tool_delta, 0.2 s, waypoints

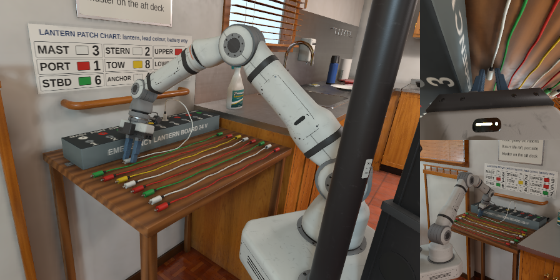R -242 377 843, -16 93 -32, 88 -1 -48, 22. Base. Camera 392, 2 33 94, 100 -6 0

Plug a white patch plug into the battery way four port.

R499499500499500499484 B500500500
